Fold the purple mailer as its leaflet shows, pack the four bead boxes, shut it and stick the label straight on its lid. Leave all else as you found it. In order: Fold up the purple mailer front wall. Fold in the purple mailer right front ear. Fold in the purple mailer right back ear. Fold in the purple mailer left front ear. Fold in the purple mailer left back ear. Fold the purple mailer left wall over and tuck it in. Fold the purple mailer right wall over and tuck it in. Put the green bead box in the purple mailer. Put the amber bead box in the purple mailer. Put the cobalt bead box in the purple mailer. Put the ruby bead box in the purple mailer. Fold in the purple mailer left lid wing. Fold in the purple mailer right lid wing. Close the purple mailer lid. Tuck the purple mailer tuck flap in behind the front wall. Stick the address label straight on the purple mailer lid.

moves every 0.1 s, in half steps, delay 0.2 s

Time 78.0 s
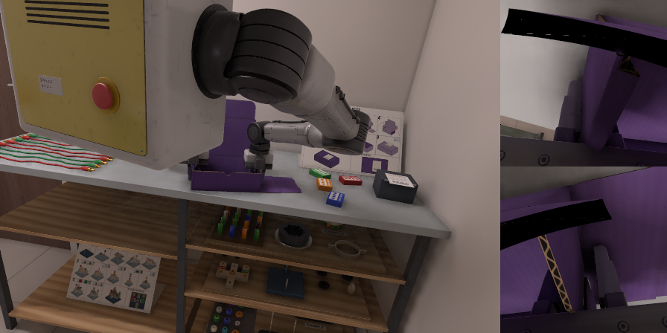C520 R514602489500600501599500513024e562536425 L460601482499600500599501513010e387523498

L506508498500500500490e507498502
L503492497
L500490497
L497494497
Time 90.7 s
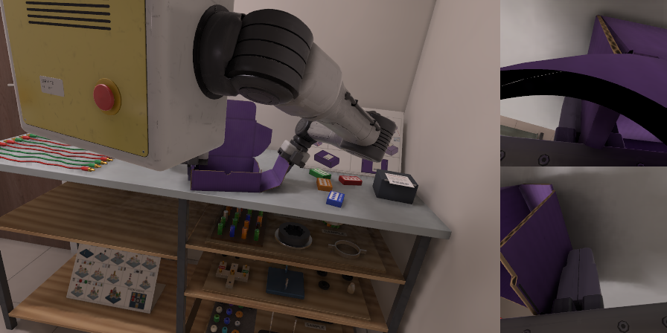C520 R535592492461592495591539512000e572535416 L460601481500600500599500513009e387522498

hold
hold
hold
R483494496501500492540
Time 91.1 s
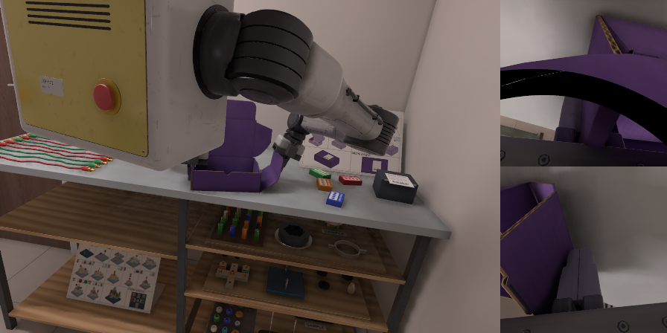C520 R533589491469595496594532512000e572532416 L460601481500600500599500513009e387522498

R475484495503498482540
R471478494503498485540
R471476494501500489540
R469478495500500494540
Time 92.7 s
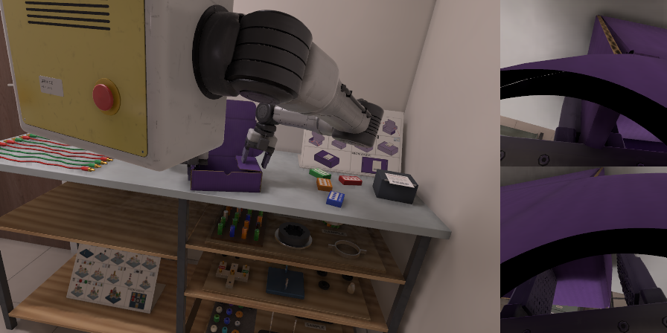C520 R511585489480598497597520513064e567530423 L460601481500600500599500513009e387522498

R492508497500500497500
R486514496500500494500
R488516495501500492500
R495516497501500489500
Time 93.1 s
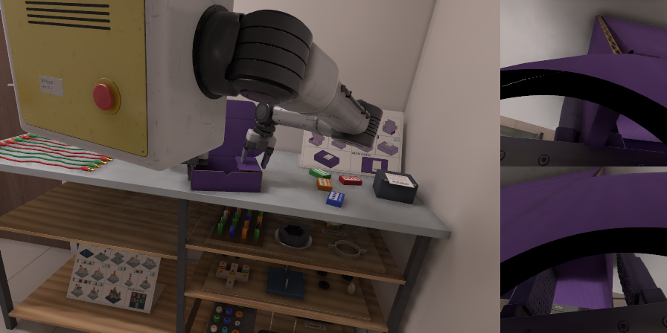C520 R509586488481598497597519513063e566531424 L460601481500600500599500513009e387522498

R497518497503500485500
R499520498503500482500
R502524499503500482500
R504530499501500483492
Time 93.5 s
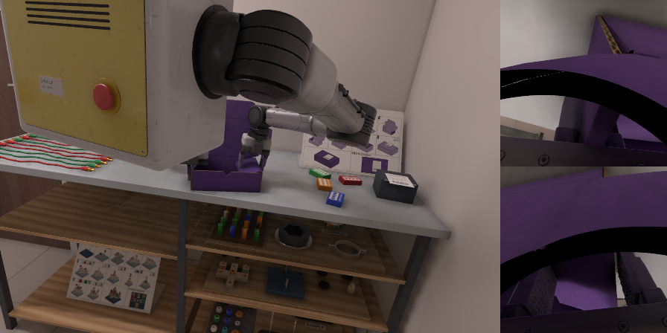C520 R508590488491600499599509513064e564531425 L460601481500600500599500513009e387522498

R510532499501500489500
R514530498
R517526498
R518520500
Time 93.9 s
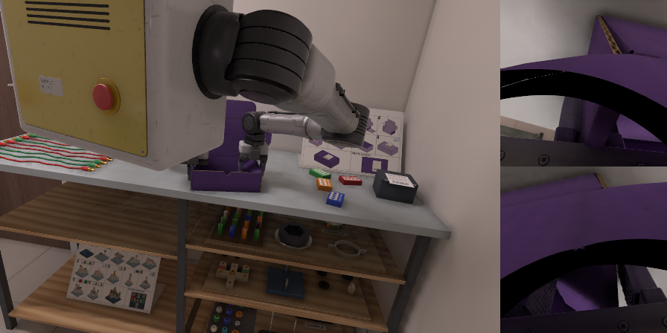C520 R510595488500600500599500513064e561532427 L460601481500600500599500513009e387522498

R520512501500500500492
R518508500
R513502499500500500492
hold
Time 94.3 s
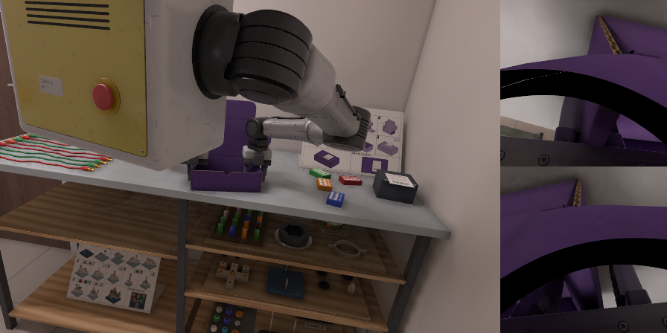C520 R513599489500600500599500514048e562534426 L460601481500600500599500513009e387522498

R503500500500500497492
hold
R508498501500500500492
R508500501500500500500
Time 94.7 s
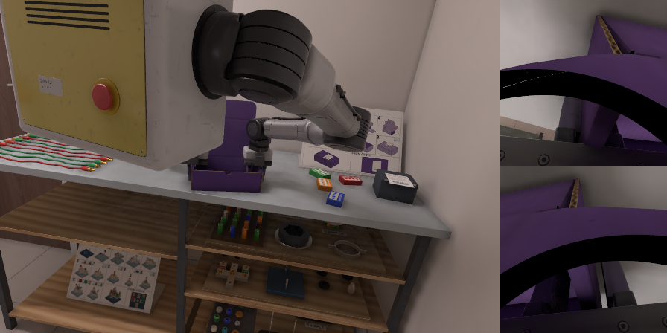C520 R513599489500600500599500514033e562534426 L460601481500600500599500513009e387522498

R513500499500502497492
hold
R508500501500500497492
hold
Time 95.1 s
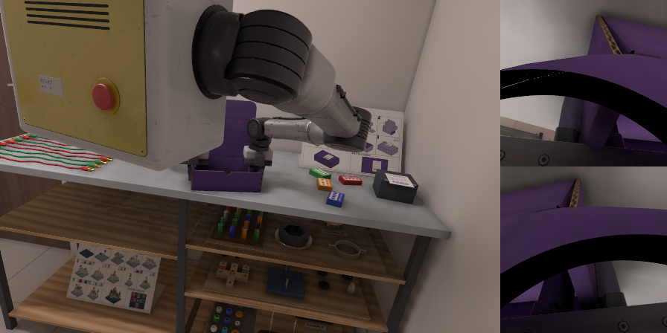C520 R514599489499600500599501513021e562534425 L460601482500600500599500513009e387522498

R504502499502500496492
hold
R500502497500500497495
hold
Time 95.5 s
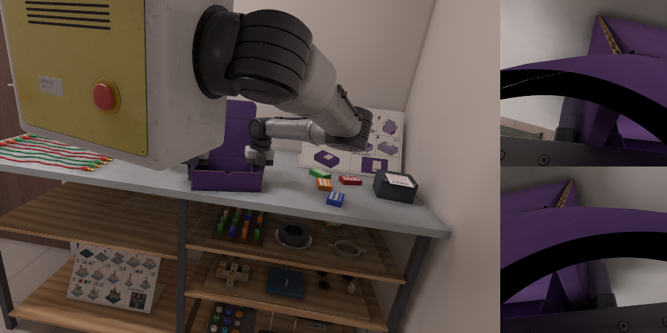C520 R515599489499600500599501514012e563534425 L460601482500600500599500514009e387522498

R496502498499500498496
hold
hold
hold
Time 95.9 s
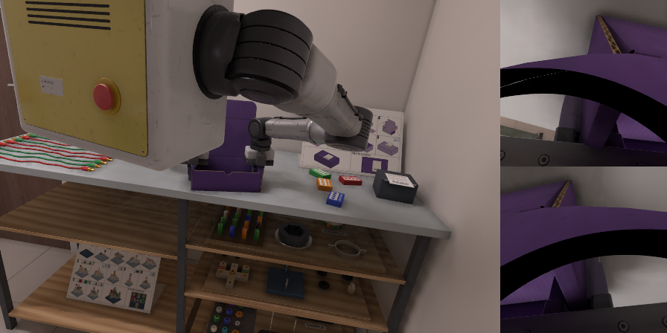C520 R515599489500600501599499514009e563534425 L460601482500600500599500513009e387522498

hold
R499502498500500500508
R502504499
R502508499
R502514499
R502520499
R502526499499500498508
R500528497
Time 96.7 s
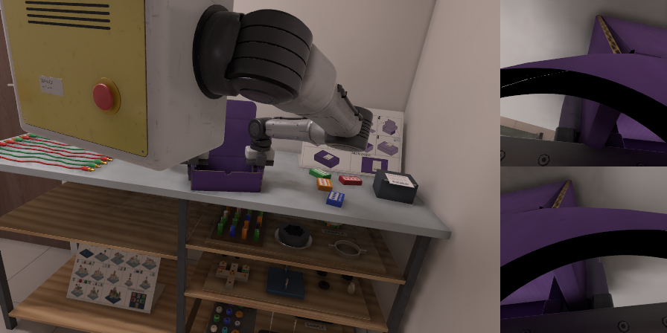C520 R515599489500600501599500514010e563534425 L460601482500600500599500513009e387522498

R502528496
Re496504501
hold
hold
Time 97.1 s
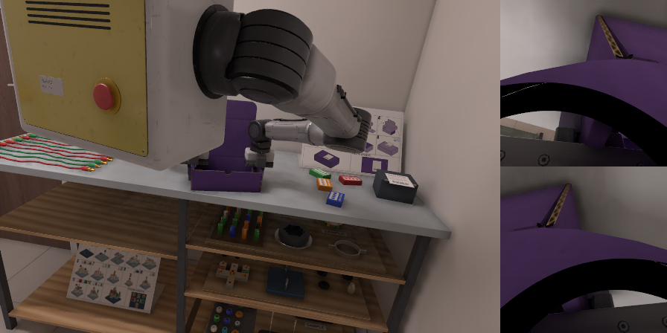C520 R515601489500600500599500514010e562535425 L460601482500600500599500513009e387522498

hold
R499512496 L496508495
R500502494 L499500498
R510498496500504500500 L508498506498504501500
R524498500500508500500 L522496516500508500500
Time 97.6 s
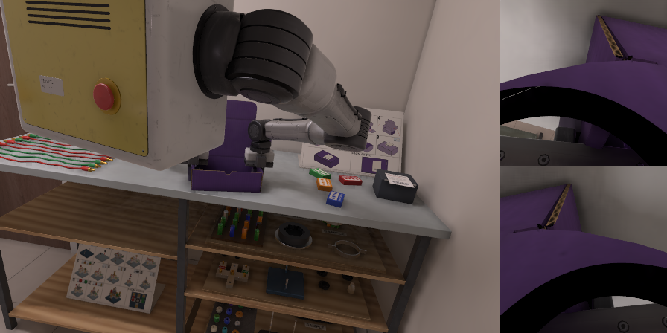C520 R515601489500600500599500514010e562534426 L460601482500600500599500513009e387522498

R536498505500510500500 L535496528500510500500
R541498507500512500500 L539500533500512500500
R536504505500512500500 L535504528500512500500
R527508503502508499500 L527506522500508500500
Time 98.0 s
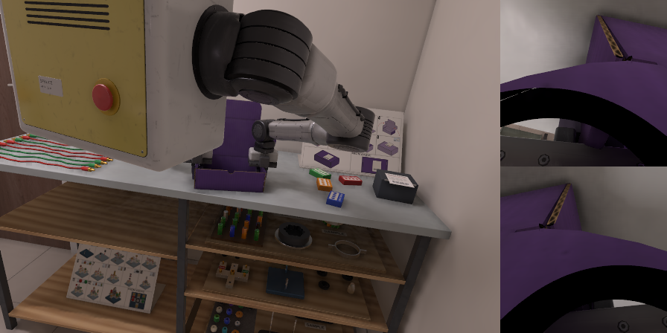C520 R519600489500600500600500508010e564534424 L464600485500600500600500508009e391522499

R514504501502504499500 L515506511500504500500
R504504499 L505504503
hold
hold
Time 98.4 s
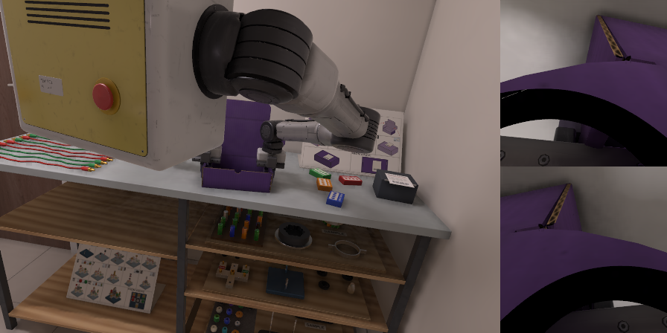C520 R525601490500600500600500501009e566534422 L470601490500600500600500501009e396522499

R502504499500500500500 L500504500500500500500
L502504499 B500500502
R505504496499502498500 L504504499 B500499504
R505504493 L504504499500502500500 B500498505
R506504492500504500500 L506504498500502500500 B501498507
R508504488 L509504495500504500500 B501498509
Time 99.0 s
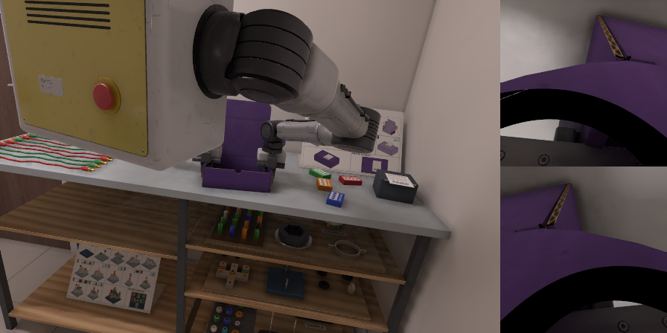C520 R525601490500600500600500501009e566534423 L470601490500600500600500501009e396522499

R509504489500504500500 L510504496500504500500 B500497510
R509504486500504500500 L510504496500504500500 B501496512
R512504484500506500500 L512504495500506500500 B502496513
R514504483500506500500 L515504495500506500500 B501495515
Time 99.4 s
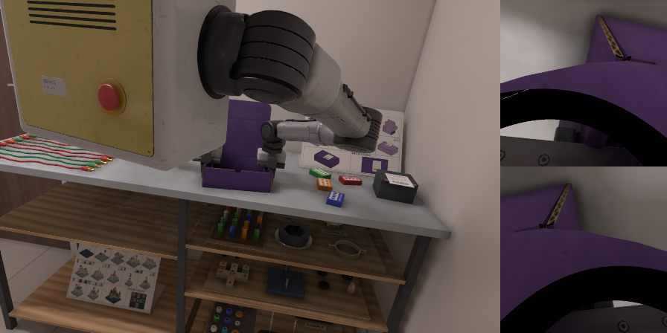C520 R525601490500600500600500501009e568534423 L470601490500600500600500501009e396522497

R514504483500506500500 L515504495500506500500e520496501 B501495516
R517504480500506500500 L516504494500506500500 B502495518
R517504480500506500500 L517504496500506500500 B501494519
R517504480500508500500 L517504496500508500500 B501494520
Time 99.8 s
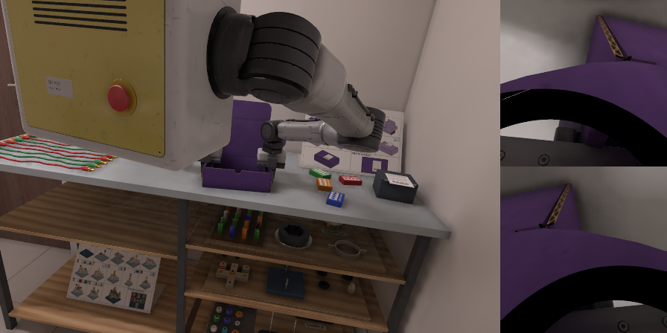C520 R526601490500600500600500501009e571534426 L470601490500600500600500501009e396522495

R517504477500508500500 L518504493498508501500 B501494520
R519504479500508500500e521492484 L519504494498508501500 B501493521
R520504477500508500500e521492484 L520504493500508500500 B502493523
R522504476500508500500 L522504494500508500500 B501492523
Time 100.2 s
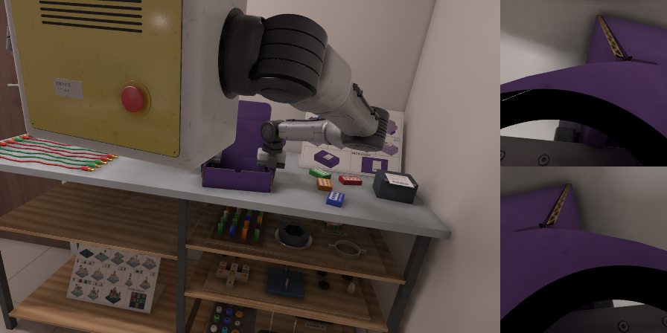C520 R525601490500600500600500501009e575534428 L470601490500600500600500501009e395522491

R520504477500510500500 L520504496500510500500 B500492523
R522504476500510500500 L522504494500510500500 B501492524
R523504478499508498500 L523504496498508501500 B501493524
R523504478500508500500 L523504496500508500500 B501493524
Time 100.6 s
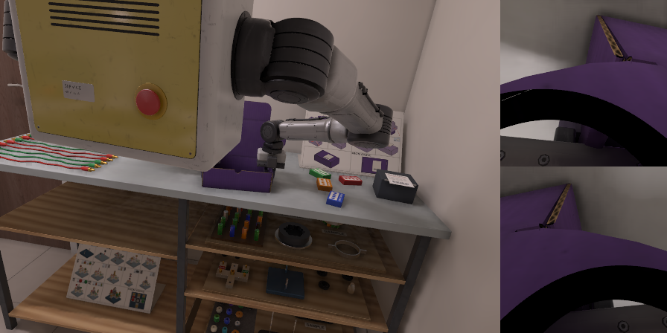C520 R525601490500600500600500501009e579532432 L470601490500600500600500501009e395523487

R521504479500508500500 L523504496500508500500 B501492524
R521504479500508500500 L521504497498508501500 B500492524
R521504479500510500500 L521504497500510500500 B500492524
R521504479500508500500 L521504497500508500500 B500493523
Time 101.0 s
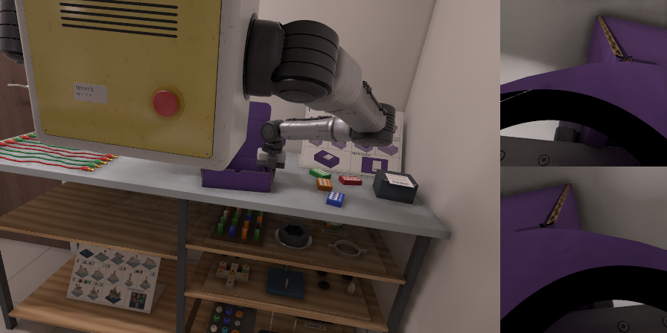C520 R525601491501600501600499501009e582532436 L470601490500600500600500501009e395523482

R520504480498508501500 L520504499500508500500 B500493522
R518504481498508501500 L519504497500508500500 B500493521
R518504481499508498500 L520504499498508501500e524496503 B499493521
R520504483499508498500 L519504497498508501500 B499493520
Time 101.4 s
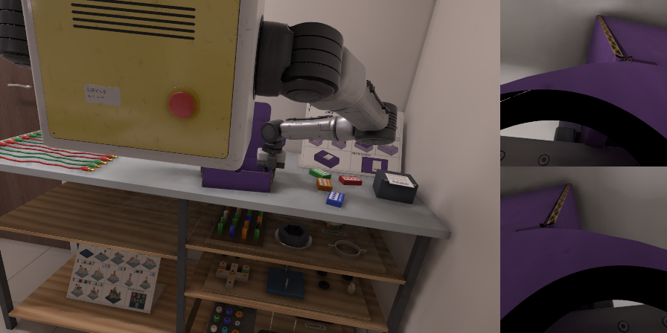C520 R525601491500600501600500501009e586532440 L470601490500600500600500501009e395524477

R517504483498506501500 L517504498500506500500 B500494519
R517504486498506501500 L516504497500506500500 B500495518
R515504487499506498500 L514504498500506500500 B499495517
R512504487499506498500 L513504499500506500500 B499495515
